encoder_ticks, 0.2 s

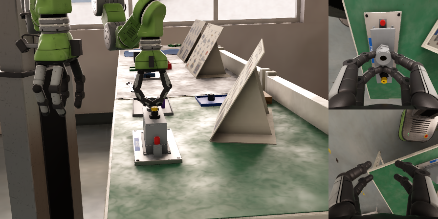R joints 49 -37 96 52 122 145 -24, 316 -471 207, 0 1 -100, -11 99 1, 52, tips 18 -34 147, 18 34 146, -18 34 147, -18 -33 146. L joints -45 -16 53 76 55 -139 -57, 353 -89 128, 3 -7 -100, 91 41 0, 27, tips 18 21 147, 18 -22 146, -18 -6 141, -18 5 141. Torso joints 785. Base. Camera 844 -1200 412, -37 90 -24, 93 37 -3
2609,1630,3144,2634,3440,3698,1780,52,18,-34,147,18,34,146,-18,34,147,-18,-33,146,1531,1861,2647,2915,2674,464,1405,27,18,21,147,18,-22,146,-18,-6,141,-18,5,141,785,0,0,2048

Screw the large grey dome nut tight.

2609,1629,3145,2635,3440,3698,1780,52,18,-34,147,18,34,147,-18,34,147,-18,-34,146,1532,1875,2619,2939,2727,418,1133,12,18,3,140,18,4,136,-18,1,138,-18,-2,138,785,0,0,2048
